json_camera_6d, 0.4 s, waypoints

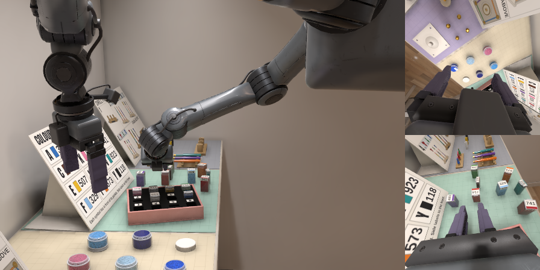R -139 99 1431, -2 40 92, 100 -2 3, 26. L -222 75 834, 2 91 42, -69 -30 66, 94. Base. Camera 533, -1 -97 -24
{"right": {"position": [-0.139, 0.099, 1.431], "rotation": [-0.030, -0.918, 0.395, 0.999, -0.020, 0.029], "gripper": 0.026}, "left": {"position": [-0.222, 0.075, 0.834], "rotation": [-0.726, 0.305, -0.616, -0.687, -0.295, 0.664], "gripper": 0.094}, "base": [0.000, 0.000, 0.000]}

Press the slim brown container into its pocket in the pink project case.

{"right": {"position": [-0.121, 0.081, 1.555], "rotation": [0.078, -0.919, 0.386, 0.989, 0.023, -0.145], "gripper": 0.026}, "left": {"position": [-0.222, 0.075, 0.834], "rotation": [-0.727, 0.305, -0.616, -0.687, -0.295, 0.664], "gripper": 0.094}, "base": [0.000, 0.000, 0.000]}
